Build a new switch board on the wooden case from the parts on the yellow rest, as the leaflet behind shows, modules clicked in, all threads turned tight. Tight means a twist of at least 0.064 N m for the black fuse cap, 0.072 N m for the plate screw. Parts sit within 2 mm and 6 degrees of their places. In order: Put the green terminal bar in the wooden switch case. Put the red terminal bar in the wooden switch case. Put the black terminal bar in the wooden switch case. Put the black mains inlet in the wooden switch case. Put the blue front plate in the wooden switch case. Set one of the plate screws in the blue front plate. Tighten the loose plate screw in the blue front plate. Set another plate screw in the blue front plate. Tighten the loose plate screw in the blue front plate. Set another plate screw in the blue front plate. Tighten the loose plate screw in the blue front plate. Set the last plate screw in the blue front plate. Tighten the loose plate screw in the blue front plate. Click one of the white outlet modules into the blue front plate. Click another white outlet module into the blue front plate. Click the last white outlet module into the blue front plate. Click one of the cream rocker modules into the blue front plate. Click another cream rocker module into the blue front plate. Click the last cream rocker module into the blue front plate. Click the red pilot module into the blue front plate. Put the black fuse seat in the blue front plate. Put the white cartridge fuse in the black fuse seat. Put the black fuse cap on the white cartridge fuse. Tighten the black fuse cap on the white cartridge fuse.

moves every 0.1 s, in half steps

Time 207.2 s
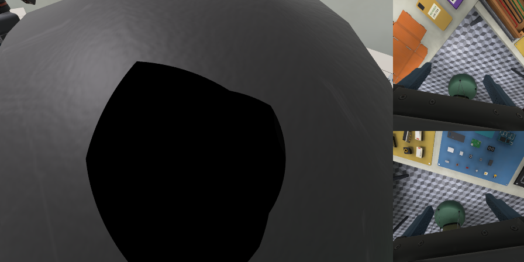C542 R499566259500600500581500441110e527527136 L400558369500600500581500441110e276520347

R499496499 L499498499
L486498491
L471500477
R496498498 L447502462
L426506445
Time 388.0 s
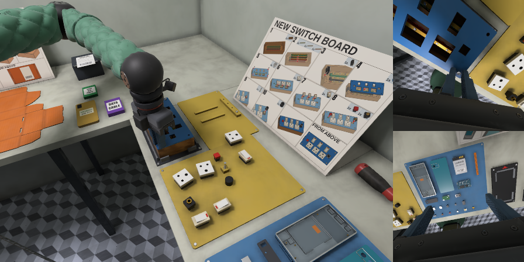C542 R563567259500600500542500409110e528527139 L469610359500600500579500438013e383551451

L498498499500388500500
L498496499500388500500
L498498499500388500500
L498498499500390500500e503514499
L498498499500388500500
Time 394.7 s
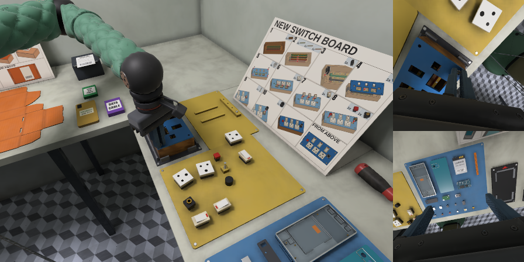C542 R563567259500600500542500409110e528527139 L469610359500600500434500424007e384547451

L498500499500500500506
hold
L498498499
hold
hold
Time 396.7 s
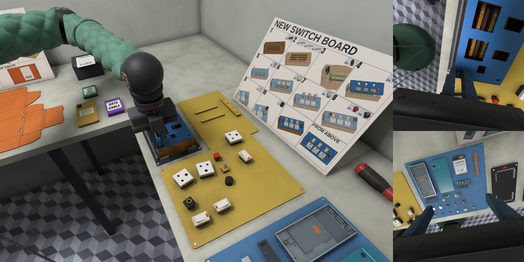C542 R563567259500600500542500409110e528527138 L469610359500600500587500550013e382554450

L498498499500384500500
L498498499500386500500
L498498499500382500500
L498498499500384500500
L498498499500412500500e503510499
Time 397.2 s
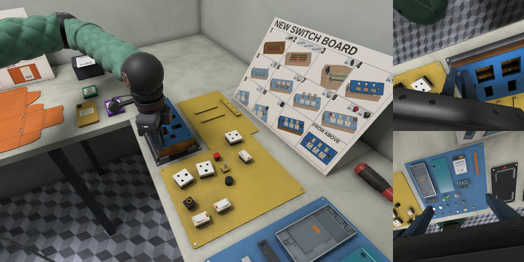C542 R563567259500600500542500409110e528527138 L469610358500600500504500600013e382558450

L498498499501456498486
hold
hold
hold
hold
L497498501500530500500
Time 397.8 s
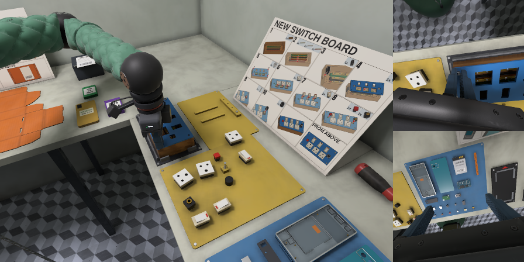C542 R563567259500600500542500409110e528527138 L469610358501600500494500600007e382558450

L497498501500576500500
L497498501500608500500
L498500499500616500500e508490501
L498500499500616500500
L498500499500616500500
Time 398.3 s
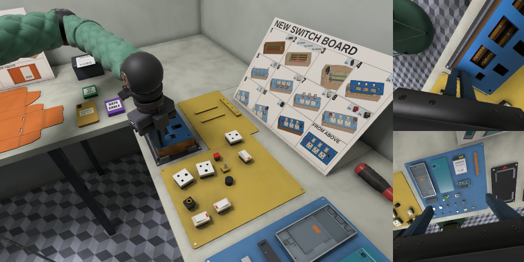C542 R563567259500600500542500409110e528527139 L469610359500600500578500563008e382555450

L498500499500618500500e508488501
L496500499500620500500
L496500501500618500500
L497500501500618500500e509490499
L497500501500620500500
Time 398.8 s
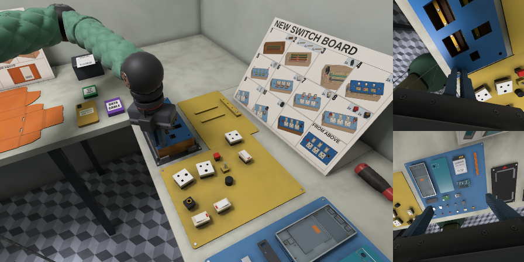C542 R563567259500600500542500409110e528527139 L469610358500600500596500473008e383552450

L497500501501618498500
L497500501501616498500e504490501
L496500501502620501500
L496500501502616501500
L497500501502618501500
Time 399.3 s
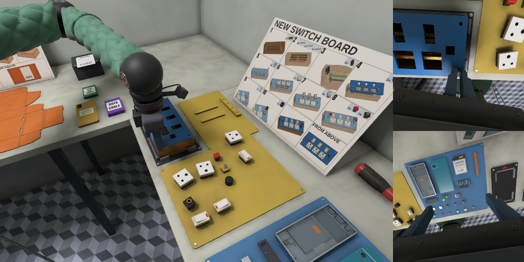C542 R563567259500600500542500409110e528527139 L469610358500600500514500401008e383549451

L499500502500618500500e508486501
L498500499500618500500
L498500499500590500500
L498500499500546500500
hold
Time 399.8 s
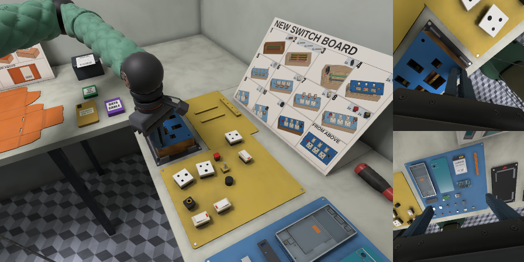C542 R563567259500600500542500409110e528528139 L469610359500600500445500416007e384546451

hold
L498500499501498498510
L498500499501498498508
hold
hold
L498498499500500500500
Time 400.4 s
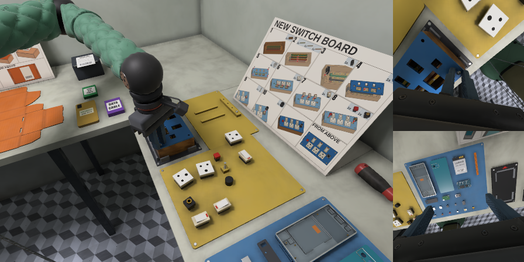C542 R563567259500600500542500409110e528528139 L469610359500600500445500416015e384546451

L501486503500498500500
L508468507500496500500
L532462524500484500500
L562470547500470500500
L588482569500458500500e527492496
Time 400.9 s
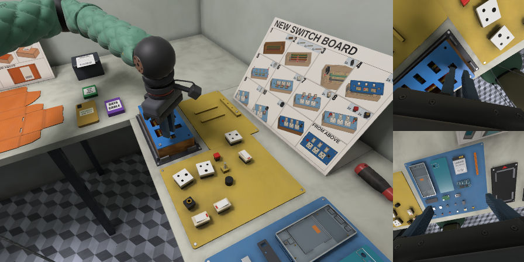C542 R563566259500600500542500409110e528528138 L478604365500600500458500409015e385544451

L598494576500452500500e534496495
L605496581500450500500e543498492
L603496580501450498500
L607496583501448498500
L607498583501448498500
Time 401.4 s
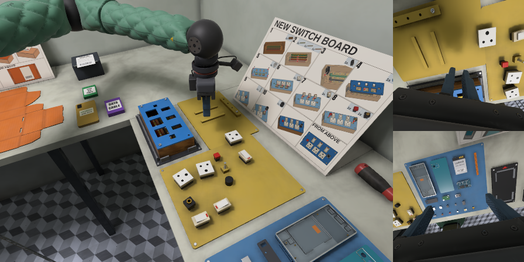C542 R563567259500600500542500409110e528528138 L506604386500600499502499400015e394543449

L605500581501450498500
L602508578503452499500
L584524563503460499500e560514479
L563542549501468498500e551518480
L538554532501480498500
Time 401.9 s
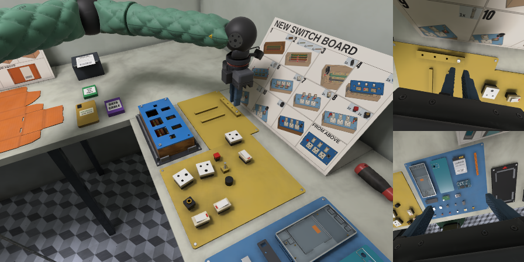C542 R564567259500600500542500409110e528527138 L528610403500600499538499407015e407546445

L514554513
L503540503
hold
hold
hold
hold
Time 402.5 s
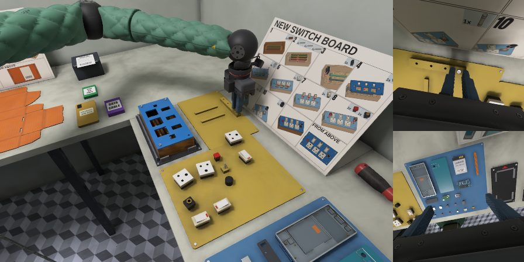C542 R563566259500600500542500409110e528527138 L529617404500600500539500408015e409549444

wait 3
L498500499
L499504497
L499508497
L498508499
L497504501
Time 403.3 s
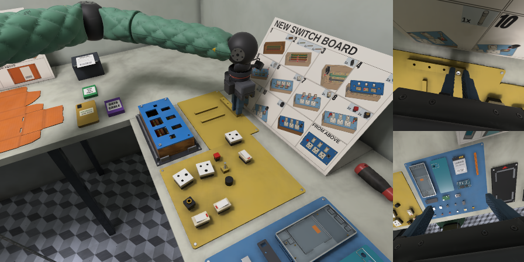C542 R563567259500600500542500409110e528527138 L529619404500600500539500408015e409550444

L497500501500500500484
hold
hold
hold
L498494499
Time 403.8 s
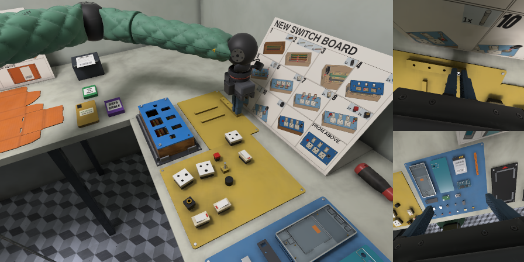C542 R563567259500600500542500409110e528527138 L529619404500600500539500408008e409550444

L496476499500498500500
L495456496500492500500
L488438492500468500500
L482436485500442500500
L475446481500422500500
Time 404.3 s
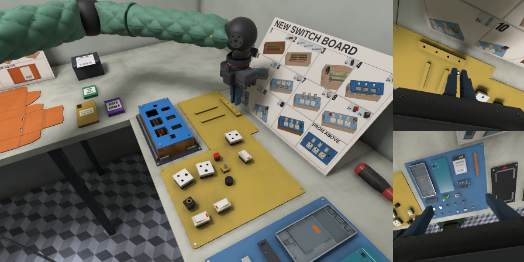C542 R563566259500600500542500409110e528527138 L527607402500600500564500423008e407546445

L472464476500412500500
L471478475497406501500e497498501
L471484475498404499500
L471488475500406500500
L469492474500406500500
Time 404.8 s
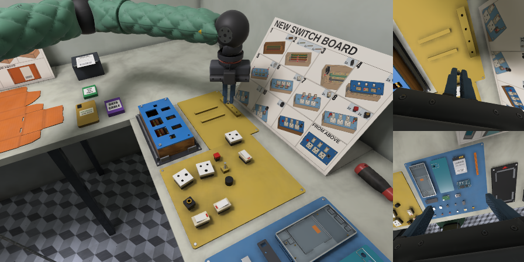C542 R563567259500600500542500409110e528527138 L520603396500600500599500487008e404545446

L469494474500406500500
L471494475500406500500
L471496475498404499500e498508499
L471498475498406499500e498508499
L471498475499406502500e500506500
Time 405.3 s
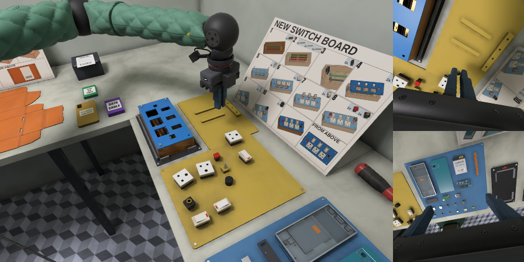C542 R563567259500600500542500409110e528527138 L512602389500600500569500572008e400547447

L471498475499404502500
L471498475500406500500
L471498475500406500500
L469498474500406500500
L471496475500406500500
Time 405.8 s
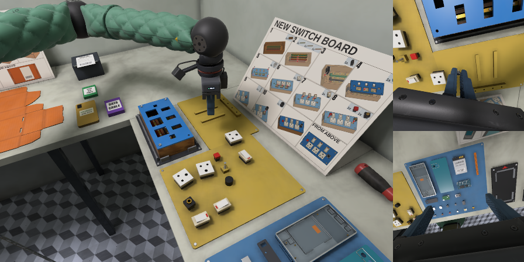C542 R563566259500600500542500409110e528528138 L505602382500600500491500600008e397549448

L471498475500406500500e498510499
L471498475500406500500e498508499
L471498475500406500500e498510499
L471498475500406500500e501512498
L471498475500404500500e501514498
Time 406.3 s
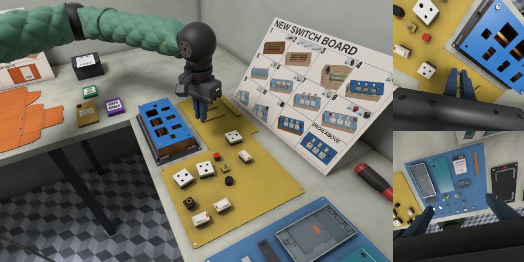C542 R563567259500600500542500409110e528527138 L498602376500600500420500559008e395551448

L471498475498406499500e499514497
L471500475497404501500e499518497
L471502475499408502500e501516498
L471504475500406500500e504518495
L474506476500414500500e501516498
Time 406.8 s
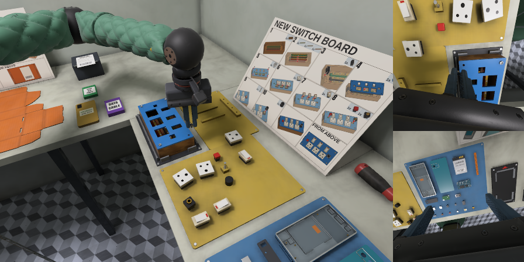C542 R563567259500600500542500409110e528527138 L491603369500600500402500480008e392554448

L480516485500440500500e501518496
L488524492499464502500e503516497
L494518498
L496506499500496500500
hold
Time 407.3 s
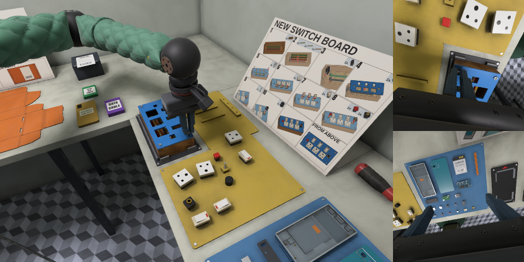C542 R564567259500600500542500409110e528527138 L489607368500600500409500458008e392556448

hold
hold
L498500499
L498504499
L498506499
L498506499
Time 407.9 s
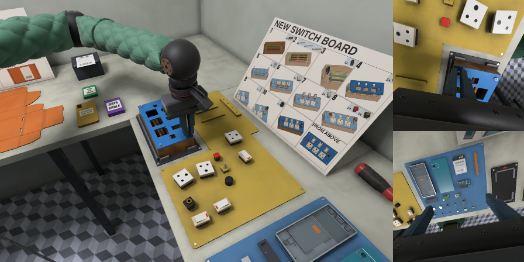C542 R563567259500600500542500409110e528527138 L489608368500600500409500458008e392557448

L498506499
L497506501
L498498499
hold
hold
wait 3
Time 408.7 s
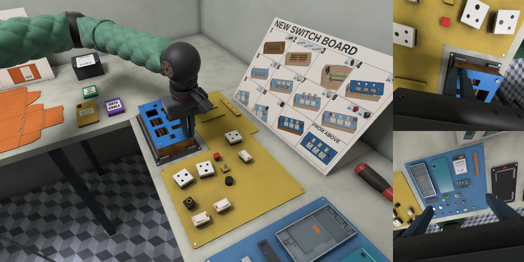C542 R563567259500600500542500409110e528527138 L489610368500600500409500458008e392557448

L496494501500506500500
L498494499500544500500
L498496499500586500500
L498496499500610500500
L498496499500614500500e508488501
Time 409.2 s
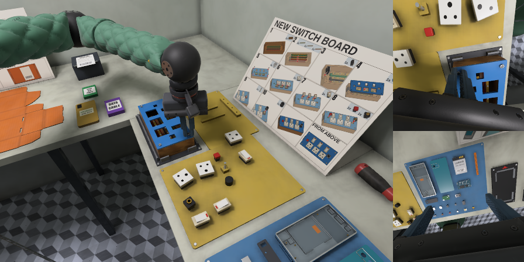C542 R563566259500600500542500409110e528527138 L489610368500600500400500507008e392556448

L496496499500616500500
L496494499500614500500
L496496499500612500500e506488502
L496496499500614500500
L496496499500616500500
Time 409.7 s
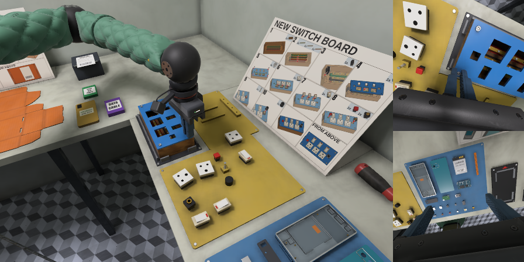C542 R563567259500600500542500409110e528527138 L489610368500600500454500589008e392552448

L496496499498614499500
L496496499498612499500e504490501
L496496499500614500500
L496496501500614500500
L496496501500614500500
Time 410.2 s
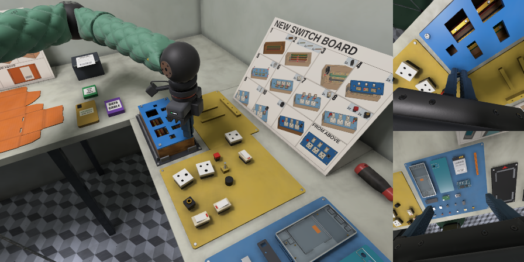C542 R563567259500600500542500409110e528528138 L489609368501600500552500586008e392550449

L496496501500616500500e510492497
L496496501500612500500
L497496501499612502500
L497498501501612503500e513492498
L497496501502614501500
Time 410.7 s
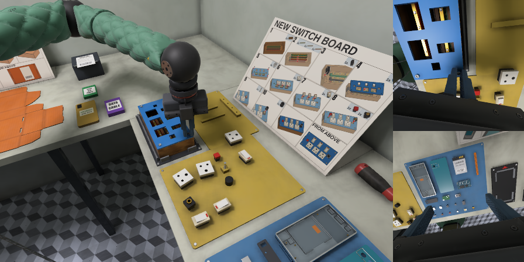C542 R563567259500600500542500409110e528527138 L489610368500600500599500511008e393547449

L497496501500616500500
L497496501500616500500e506492500
L497496501500612500500
L498496499500614500500
L498496499500614500500e511492498
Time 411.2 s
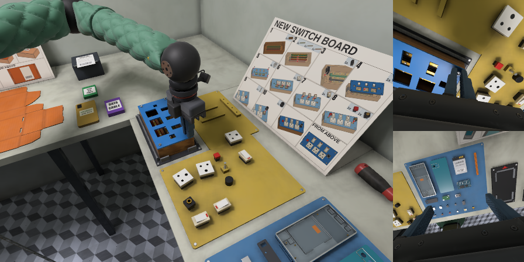C542 R563567259500600500542500409110e528527138 L489610368500600500553500415008e393545449

L498496499500616500500
L498496499500614500500
L498496499500612500500e511492498
L498496499500580500500
L498494499501538498500
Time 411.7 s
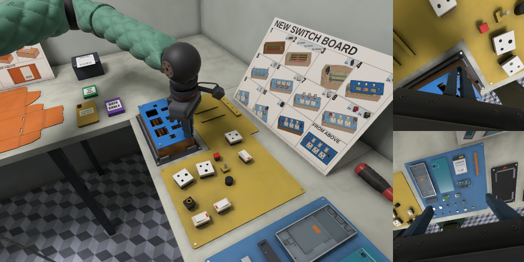C542 R563567259500600500542500409110e528527138 L489610368500600500462500408008e394542449

hold
L498496499500502500500
L498496499
hold
L498496499500500500510
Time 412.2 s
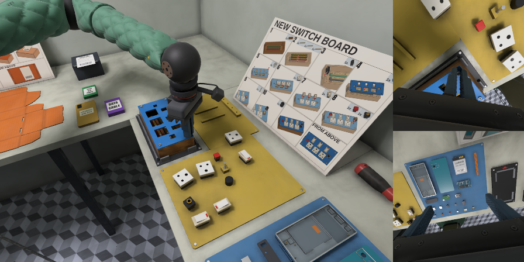C542 R563567259500600500542500409110e528527138 L489610368500600500458500409008e394542449

L498496499500500500505
hold
hold
L497496501500498500500
L497498501500468500500
